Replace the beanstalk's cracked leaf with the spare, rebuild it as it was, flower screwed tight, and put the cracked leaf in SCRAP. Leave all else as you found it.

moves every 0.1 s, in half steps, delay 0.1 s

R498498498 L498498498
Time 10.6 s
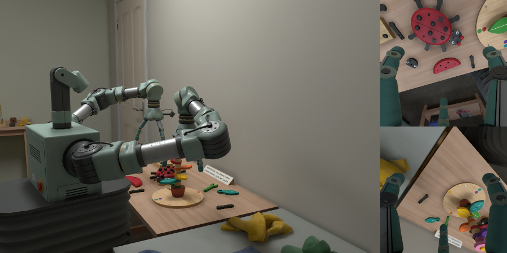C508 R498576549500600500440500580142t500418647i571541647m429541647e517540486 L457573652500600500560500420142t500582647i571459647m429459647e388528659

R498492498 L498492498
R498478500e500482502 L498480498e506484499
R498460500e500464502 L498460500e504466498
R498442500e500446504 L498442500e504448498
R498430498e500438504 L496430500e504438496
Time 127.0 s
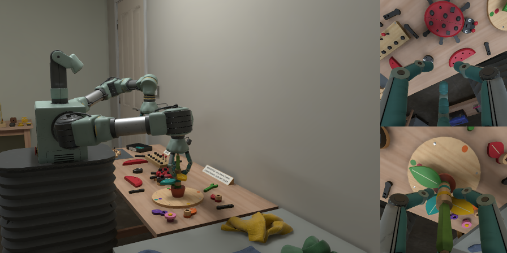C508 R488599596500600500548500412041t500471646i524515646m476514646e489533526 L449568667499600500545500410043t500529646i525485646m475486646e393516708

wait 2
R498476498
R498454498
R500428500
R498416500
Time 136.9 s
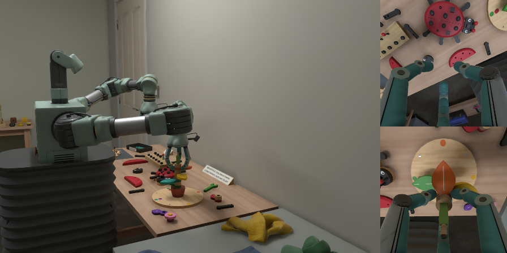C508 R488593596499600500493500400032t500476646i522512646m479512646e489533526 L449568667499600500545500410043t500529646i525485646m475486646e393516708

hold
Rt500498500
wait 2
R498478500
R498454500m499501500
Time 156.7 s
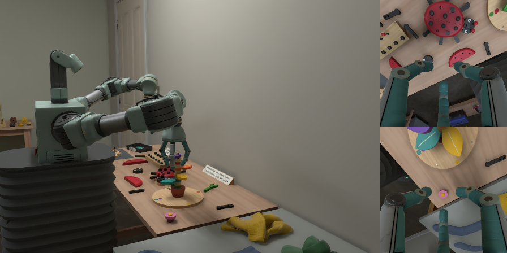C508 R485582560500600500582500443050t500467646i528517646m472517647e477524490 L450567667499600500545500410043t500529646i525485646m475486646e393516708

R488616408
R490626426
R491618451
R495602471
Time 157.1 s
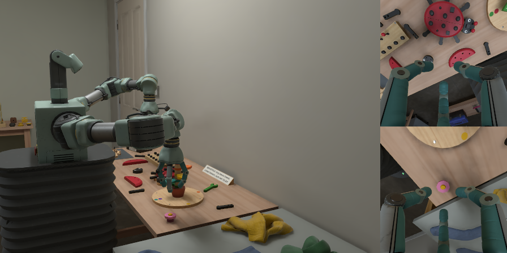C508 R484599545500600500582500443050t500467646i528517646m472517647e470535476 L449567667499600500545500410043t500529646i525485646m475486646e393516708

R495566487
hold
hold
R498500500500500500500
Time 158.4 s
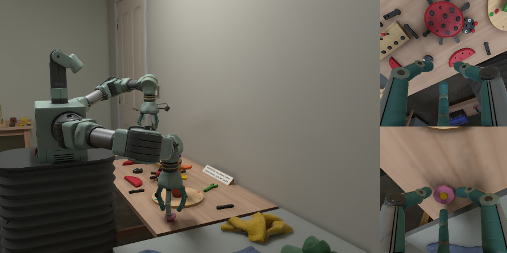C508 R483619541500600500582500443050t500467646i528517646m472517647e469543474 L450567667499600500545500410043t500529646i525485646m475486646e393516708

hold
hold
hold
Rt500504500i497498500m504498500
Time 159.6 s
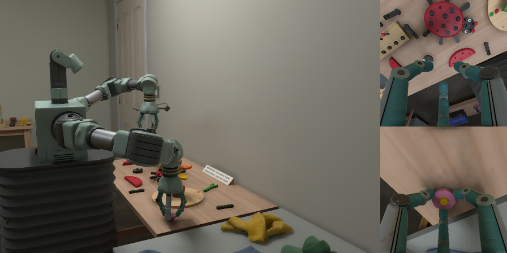C508 R483622541500600500582500443035t500475646i522513646m478513646e469545475 L450567667499600500545500410043t500529646i525485646m475486646e393516708

Rt500520491i475485486
Rt500519491i476485486m525486486
Ri476486486
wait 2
R499474512500486500500e511482513 Le504504498
R499448524500472500500
R501416548500458500500
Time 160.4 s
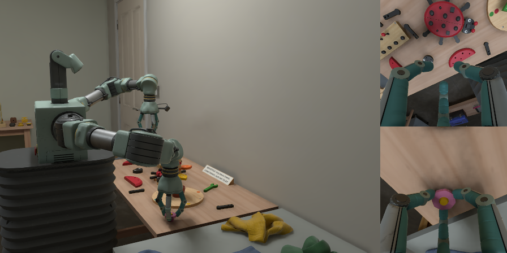C508 R483622541500600500583500444035t500475646i522513646m478512646e469544475 L450567667499600500545500410043t500529646i525485646m475486646e393516708

R502394569500454500500
R504384587500452500500
R505380595500452500500
R505380599500452500500
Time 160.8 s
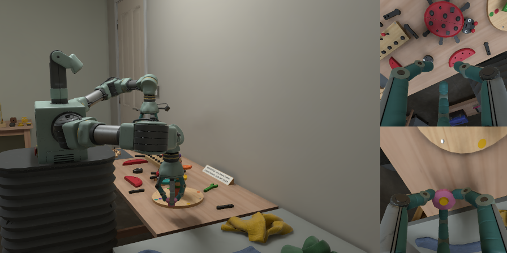C508 R484608550500600500593500464035t500475646i522513646m478512646e474537481 L450567667499600500545500410043t500529646i525485646m475486646e393516708

R506382603500452500500
R506384605500452500500
R506388607500452500500
R506390611500452500500
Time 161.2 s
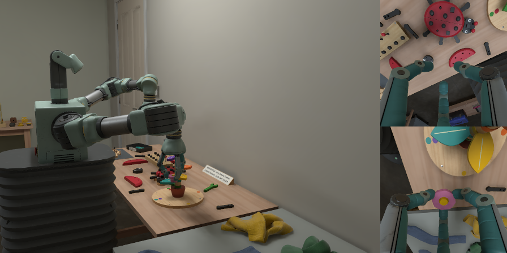C508 R486590565500600500599500489035t500475646i522513646m478512646e480525496 L450568667499600500545500410043t500529646i525485646m475486646e393516708

R505394613500452500500i477485486m525487486
R505404615500452500500
R505418613500452500500
R504454593500452500500
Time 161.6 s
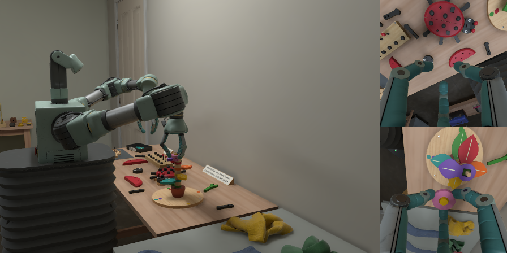C508 R487574583500600500599500515035t500475646i522513646m478513646e483514513 L450568667499600500545500410043t500529646i525485646m475486646e393516708

R503486567502450500500
R502504536502434500500
R500508514502416500500
R500506504502414498500
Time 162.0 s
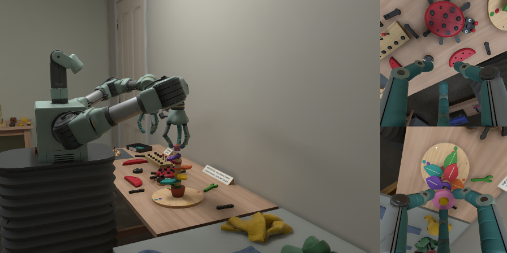C508 R488569596500600499591501541035t500475646i522513646m478513646e483510525 L449568668499600500545500410043t500529646i525485646m475486646e393516708

R498506500500426498500
R498506500500452498500
hold
R498500498500490500500
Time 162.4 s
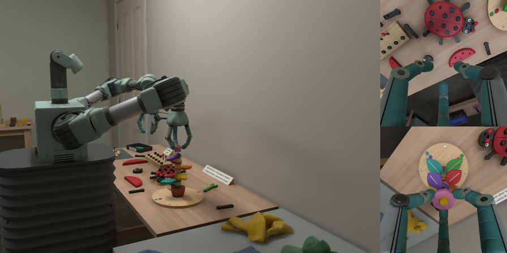C508 R488571596500600500567500574035t500475646i522513646m478513646e483509526 L449567667499600500545500410043t500529646i525485646m475486646e393516708

hold
hold
hold
hold
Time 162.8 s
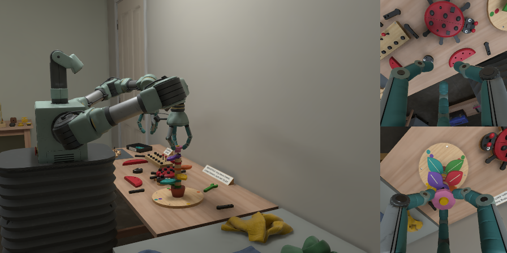C508 R488571596500600500564500577035t500475646i522513646m478513646e483509526 L449568667499600500545500410043t500529646i525485646m475486646e393516708

hold
R498500498
R498504498
R498508498
R498512498
R498510498
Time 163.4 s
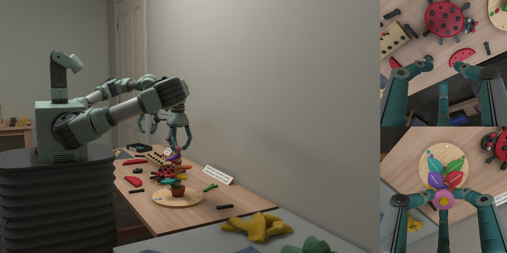C508 R488572596500600500564500577035t500475646i522513646m478513646e483510526 L449568667499600500545500410043t500529646i525485646m475486646e393516708

R498508498
hold
hold
R498502498500546500500i476485486m526487486
R498502498500590500500
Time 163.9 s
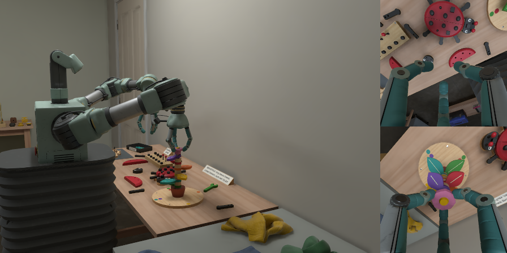C508 R488573596500600500564500577035t500475645i522513645m478513646e483511526 L449567667499600500545500410043t500529646i525485646m475486646e393516708

R498502498500630500500
R498502500500646500500
R498502498500652500500
R498502498500654500500
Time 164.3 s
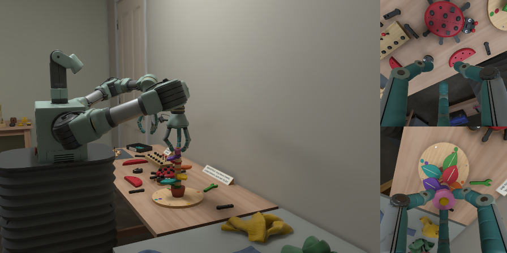C508 R488573596500600500594500534035t500475645i522513645m478513646e484512526 L449568667499600500545500410043t500529646i525485646m475486646e393516708

R498502498500656500500
R498502498500656500500
R498502498500656500500
R498502498500654500500
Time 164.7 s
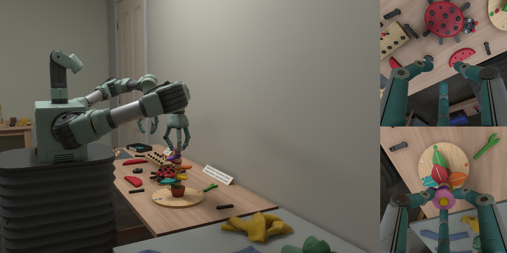C508 R488573596500600500584500446035t500475645i522513645m478513646e485515526 L449568668499600500545500410043t500529646i525485646m475486646e393516708

R498502498500654500500
R498502498500654500500
R498502498500656500500
R498502498500656500500
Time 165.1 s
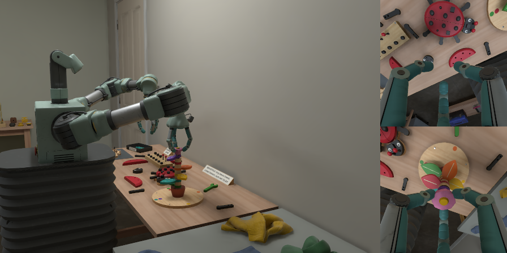C508 R488573596500600500518500402035t500475645i522513645m479513646e486518526 L449568668499600500545500410043t500529646i525485646m475486646e393516708

R498502498500656500500
R498502498500656502500
R498502498500654502500i475485485m525486486
R498502496500654502500
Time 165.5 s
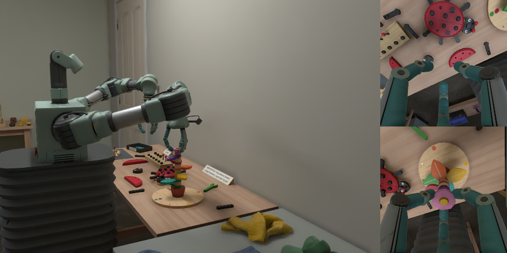C508 R488573596500600500449500414035t500475645i523513645m479513646e487520526 L449568668499600500545500410043t500529646i525485646m475486646e393516708

R498502498500654500500
R498502498500656500500
R498502498500656500500e509538509
R498502498500656500500
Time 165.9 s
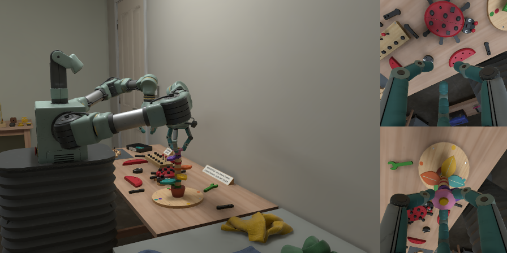C508 R488573596500600501401500488035t500475645i522513645m478513646e488525526 L449568667499600500545500410043t500529646i525485646m475486646e393516708

R498502498500656502500
R498502498500656502500
R498502498500654502500
R498502498498654500500
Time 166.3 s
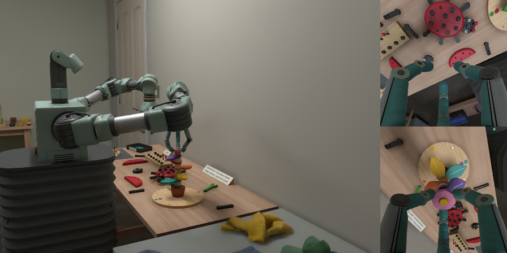C508 R488574596500600501417500556035t500475645i522513645m478513646e489529527 L449568667499600500545500410043t500529646i525485646m475486646e393516708

R498502498498654500500
R498502498500656500500
R498502498500656500500
R498502498500654500500
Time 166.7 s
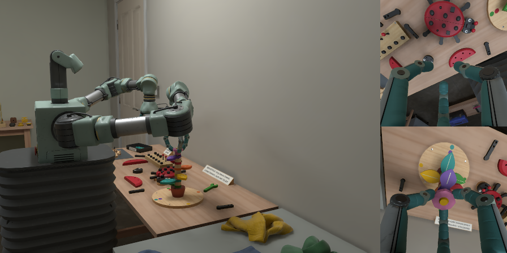C508 R488574596500600500484500599035t500475645i522513645m478513646e490534528 L449568668499600500545500410043t500529646i525485646m475486646e393516708

R498502498500644500500e504544521
R498502498500632500500
R498502498500610500500t500512496i484491493m516491493
R498502498500574500500t500502499i497498499m503498499
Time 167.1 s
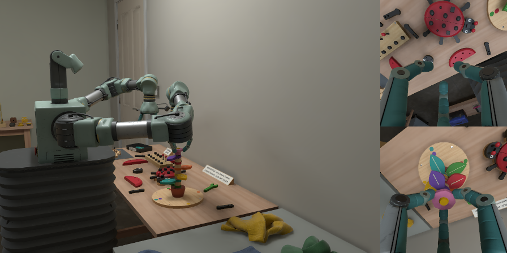C508 R488574596501600500558500582035t500475645i522513645m478513646e490540531 L449568668499600500545500410043t500529646i525485646m475486646e393516708

Rt500499500i501500500m499500500
Rt500498500i502501500m498501500
Rt500497500i502502500m497502500
Rt500495500i504503500m495503500
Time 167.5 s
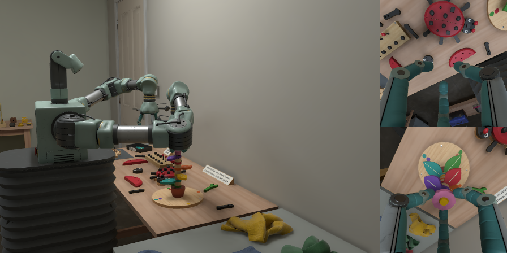C508 R488574596500600500580500560039t500473646i525514646m477514646e490546533 L449568668499600500545500410043t500529646i525485646m475486646e393516708

Rt500494500i505503500m495503500
Rt500496501i504502501
hold
Rt500499501
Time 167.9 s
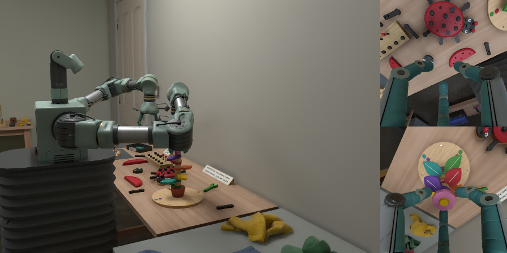C508 R488574596500600499581500559050t500467646i529517646m472516646e490546533 L449568667499600500545500410043t500529646i525485646m475486646e393516708

hold
hold
R498496500500456500500e501486494 Le504500498
R498496500500410500500e500462484 Le504500498
R498496498500370500500
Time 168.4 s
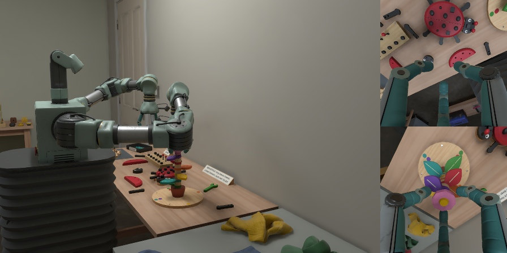C508 R488574596500600499575500566052t500466647i530517647m471517646e490546533 L449568668499600500545500410043t500529646i525485646m475486646e393516708

R496496498502354500500
R496498498502350502500
R496498500500348502500
R498498500500348500500
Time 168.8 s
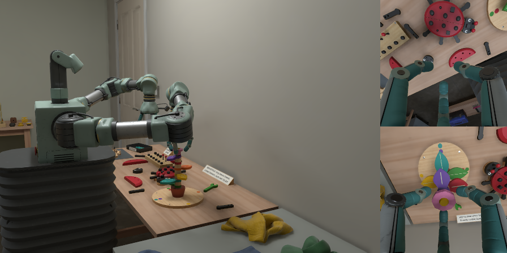C508 R488574596500600500498500600052t500466647i530517647m471517646e490537529 L449568667499600500545500410043t500529646i525485646m475486646e393516708

R498496500500348500500
R498496498500348500500
R498496498500348500500
R498496498500348500500
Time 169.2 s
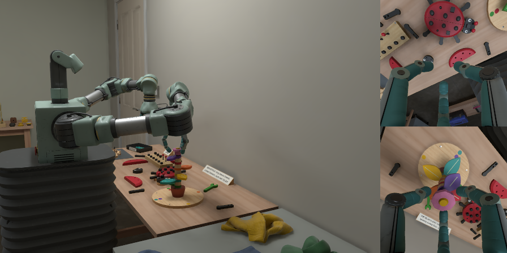C508 R488574596500600500426500568052t500466647i530517647m471517646e489531528 L449568668499600500545500410043t500529646i525485646m475486646e393516708

R498498498500348500500
R498498500500346500500
R498498500502346500500
R498496500502346500500
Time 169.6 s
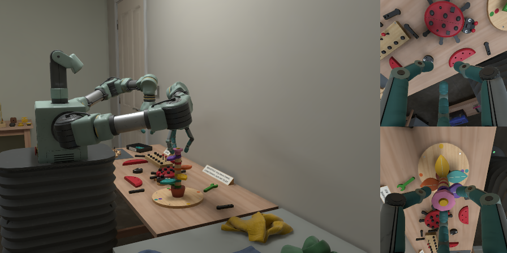C508 R488574596500600500400500503052t500466647i530517647m471517646e488527527 L449568667499600500545500410043t500529646i525485646m475486646e393516708

R498498498500348500500
R498496498500348500500
R498498498500348500500
R498496500500346500500
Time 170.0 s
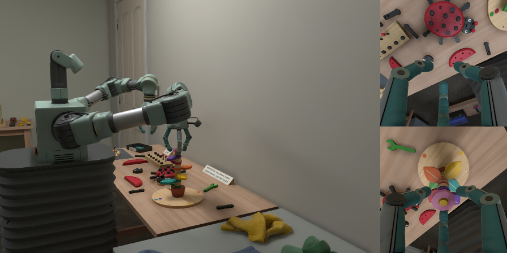C508 R488574596500600500429500429052t500466647i530517647m471517646e487523526 L449568667499600500545500410043t500529646i525485646m475486646e393516708

R496498500500346500500e496484504
R496496500500346500500
R498498498500346500500
R498496498500346500500
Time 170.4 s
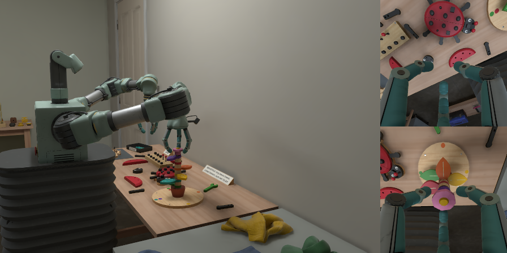C508 R488574596500600500513500401052t500466647i530517647m471517646e486518526 L449568667499600500545500410043t500529646i525485646m475486646e393516708

R498496498500346500500
R498498498500348500500
R498498500500348500500
R498498500500348500500
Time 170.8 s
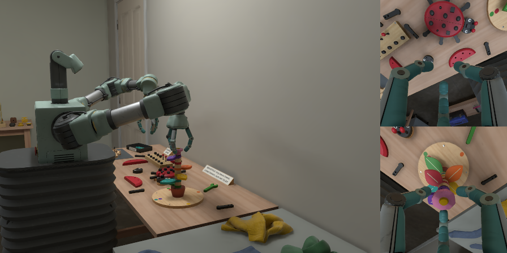C508 R488574596500600499581500442052t500466647i530517647m471517646e485515526 L449568667499600500545500410043t500529646i525485646m475486646e393516708

R498498500500346500500
R498496500500346500500
R496498498500346502500
R498496498500346500500
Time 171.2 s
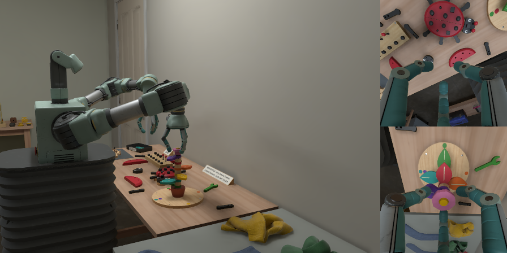C508 R488574596500600499600500509052t500466647i530517647m471517646e484513526 L449568667499600500545500410043t500529646i525485646m475486646e393516708

R498496498500354500500
R498498498500392500500
R498498500500436500500
hold
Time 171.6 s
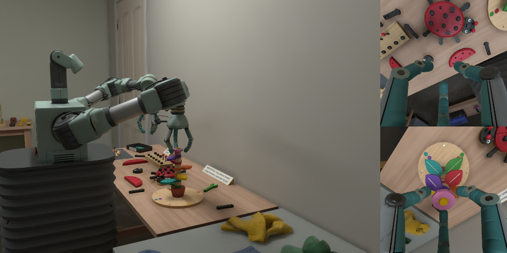C508 R488574596501600500569500572052t500466647i530517647m471517646e483511526 L449568667499600500545500410043t500529646i525485646m475486646e393516708

Rt500505500i496498500m503498501
Rt500511500i490494500m509495501
Rt500507498i492496498m507496498
Rt500503500i498499500m502499500
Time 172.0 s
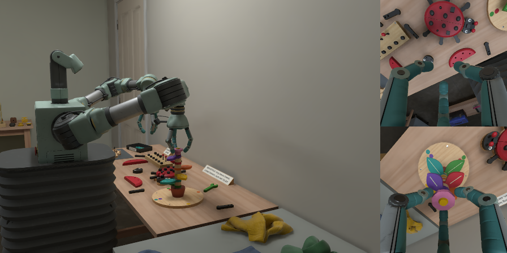C508 R488574596500600500564500577041t500473647i525514647m475514647e483510526 L449568667499600500545500410043t500529646i525485646m475486646e393516708

Rt500503499i498499499m503498499
Rt500511497i489493496m512493496
Rt500518493i478488490m522487490
Rt500523490i473485485m527484485
Rt500521490i476486486m525485486
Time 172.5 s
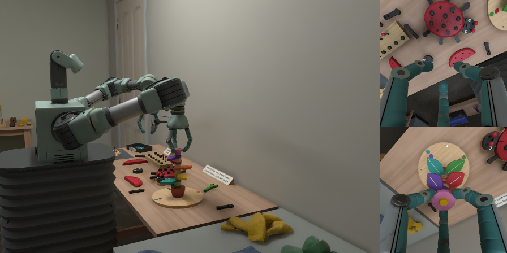C508 R488574596500600500564500577035t500475646i522513646m478513646e483510526 L449568667499600500545500410043t500529646i525485646m475486646e393516708

Rt500519492i478487488m523487488
Rt500518492i479488489m522488489
Rt500517493i480488490m521488490
Rt500516493i481489490m520488490
Rm519488490
Ri481489491
R498496498500508500500m519489491
R498496498500546500500i482489491
R498496498500590500500
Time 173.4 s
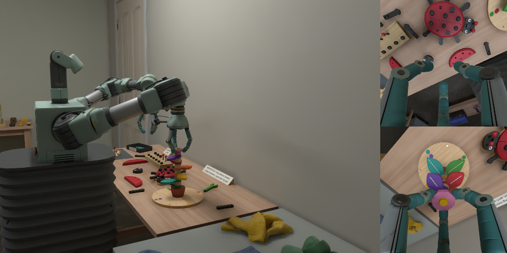C508 R488574596500600500565500576035t500475646i522513646m478513646e483510526 L449568667499600500545500410043t500529646i525485646m475486646e393516708

R498498500500626500500t500515494m518488491
R498498500500644500500
R496498500500650500500
R496498498500652500500
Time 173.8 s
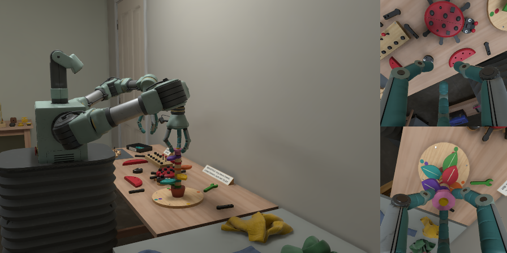C508 R488574596500600499595500532035t500475646i522512646m478513646e484512526 L449568668499600500545500410043t500529646i525485646m475486646e393516708

R496498498500652500500e510526503
R496498498500654500500
R496498498500654500500
R496498498500654500500
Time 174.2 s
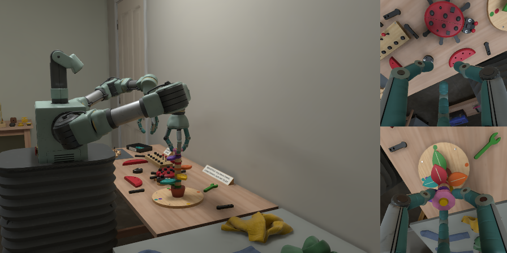C508 R488574596500600500589500454035t500475646i522512646m478513646e485515526 L450568668499600500545500410043t500529646i525485646m475486646e393516708

R496498498500654500500
R496498498500652500500
R496498500500654500500
R496498500500654500500i481491491m517488492
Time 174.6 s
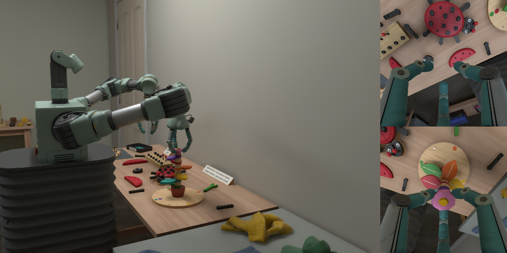C508 R488574596500600500527500404035t500475646i522512646m478513646e486518526 L450568667499600500545500410043t500529646i525485646m475486646e393516708

R496498500498654500500
R496498500498652500500
R496498500500652500500
R496498500500654500500
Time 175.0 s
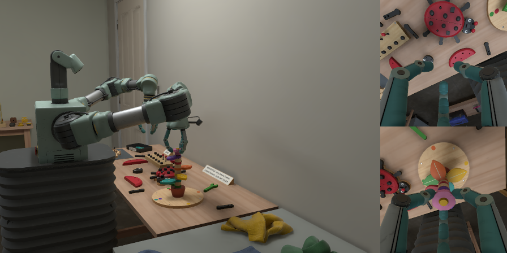C508 R488574596500600500440500420035t500475646i522513646m478513646e487522526 L450568667499600500545500410043t500529646i525485646m475486646e393516708

R496498500500654500500
R496498500500654500500e509538511
R496498500500654500500
R496498500500652500500
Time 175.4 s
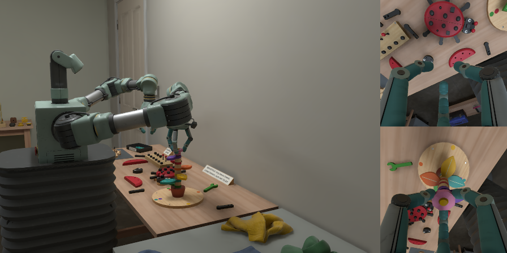C508 R488574596500600500402500479035t500475646i522513646m478513646e488525526 L450568667499600500545500410043t500529646i525485646m475486646e393516708

R496498500500652500500
R496498500500652500500
R496498500500654500500
R496498500500654500500
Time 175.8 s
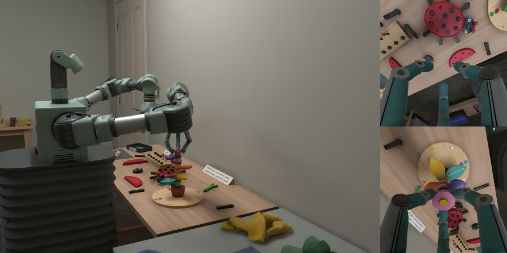C508 R488574596500600500424500564035t500475646i522513646m477513646e489532527 L450568667499600500545500410043t500529646i525485646m475486646e393516708

R498498500500654500500
R498498500500654500500
R498498500500654500500
R498498500500652500500
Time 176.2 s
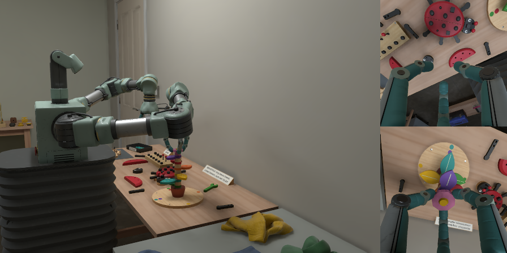C508 R488574596500600500495500600035t500475646i522513646m477513647e490537529 L449568667499600500545500410043t500529646i525485646m475486646e393516708

R498498500500642500500t500514494i483489491
R498498498500630500500
R498498498500608500500t500509497i489493496m511493496
R498498498500572500500t500502499i498499499m502499499
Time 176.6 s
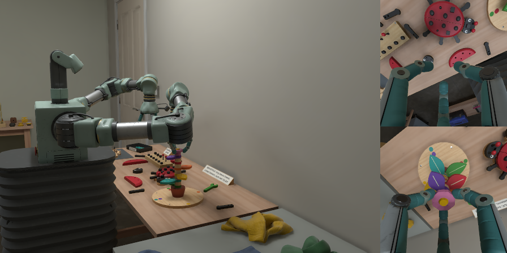C508 R488575596501600500564500576035t500475646i522512646m478513647e490543532 L449568668499600500545500410043t500529646i525485646m475486646e393516708

Rt500499500i500501500m499500500
Rt500498500i502502500m498501500
Rt500497500i502502500m497501500
Rt500494500i505503500m494503500
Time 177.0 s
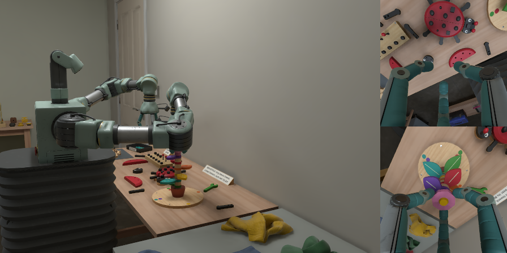C508 R488575596500600500580500559039t500473647i524514647m476514647e490546533 L449568668499600500545500410043t500529646i525485646m475486646e393516708

Rt500494500i505503500
hold
hold
R496498500
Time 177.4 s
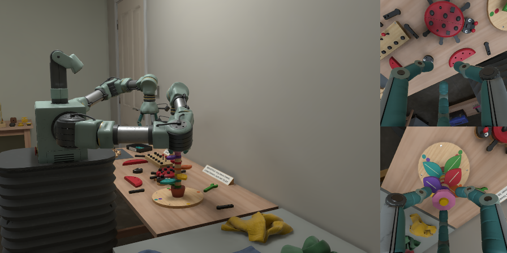C508 R488575596500600500581500559051t500467647i529517647m471517647e490546533 L449568667499600500545500410043t500529646i525485646m475486646e393516708

hold
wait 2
R498498498500454500500e501486492
R498498498500410500500e500462484 Le504502498
R498496498500370500500
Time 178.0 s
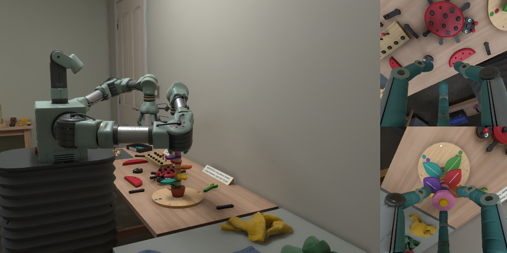C508 R488575596500600499579500562052t500466647i529517647m470517647e490546533 L449568668499600500545500410043t500529646i525485646m475486646e393516708

R498496498502356500500
R498496500502350502500
R498496500500348502500
R498498498500348500500
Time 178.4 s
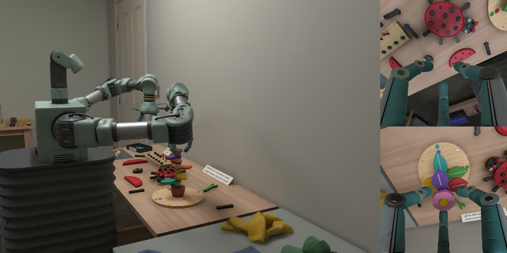C508 R488575596500600500509500600052t500466647i529517647m470517647e490538529 L449568667499600500545500410043t500529646i525485646m475486646e393516708

R498498498500348500500
R498498498500348500500
R498496500500348500500
R498496500500348500500
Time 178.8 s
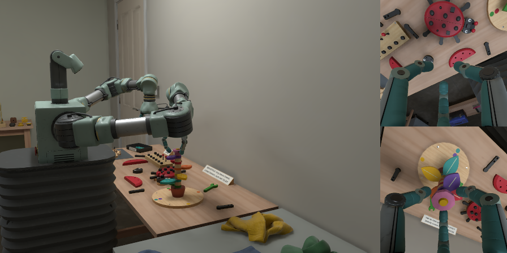C508 R488575596500600500441500581052t500466647i529517647m470517647e489533528 L449568667499600500545500410043t500529646i525485646m475486646e393516708

R498496498500346500500
R498498498500346500500
R498498498502346500500
R498498498500348500500
